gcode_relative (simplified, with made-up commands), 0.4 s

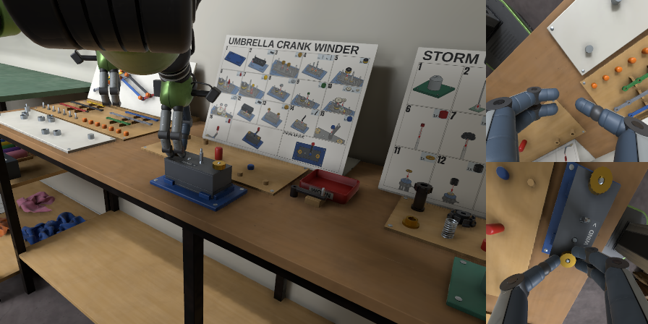R 407 50 74, -1 -1 -100, -91 -42 1, 18, tips 0 -18 143, 12 15 145, -12 18 146. L 460 327 109, -1 0 -100, 70 72 -1, 22, tips 0 20 130, 12 -19 131, -12 -19 130. Base. Camera -50 -405 302, 78 51 -37, 56 -83 5

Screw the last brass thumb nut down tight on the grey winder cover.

T1 G91 G1 X0.0 Y0.5 Z-0.2 A0.2 B0.1 C1.6 S16.7
T2 G91 G1 X0.0 Y0.0 Z0.0 A0.0 B0.0 C0.0 S21.7
